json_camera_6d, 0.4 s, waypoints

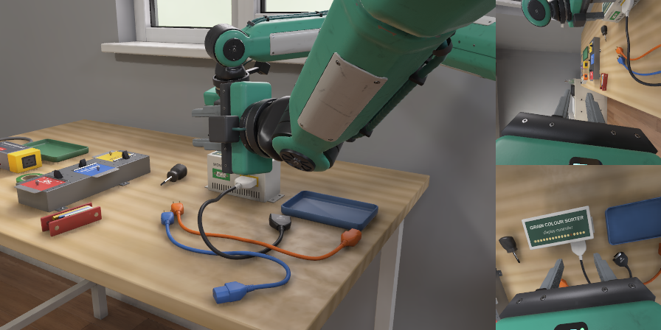R -18 -34 986, 10 89 45, 85 16 -51, 60. L -63 -52 680, -64 -6 77, 2 99 10, 30. Camera 392, 0 -95 -30
{"right": {"position": [-0.018, -0.034, 0.986], "rotation": [0.522, -0.429, 0.738, 0.848, 0.163, -0.505], "gripper": 0.060}, "left": {"position": [-0.063, -0.052, 0.680], "rotation": [0.771, -0.077, 0.633, 0.019, 0.995, 0.098], "gripper": 0.030}}

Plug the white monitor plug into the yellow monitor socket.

{"right": {"position": [-0.023, -0.061, 0.968], "rotation": [0.521, -0.431, 0.737, 0.847, 0.160, -0.506], "gripper": 0.060}, "left": {"position": [-0.063, -0.052, 0.680], "rotation": [0.771, -0.077, 0.633, 0.019, 0.995, 0.098], "gripper": 0.030}}
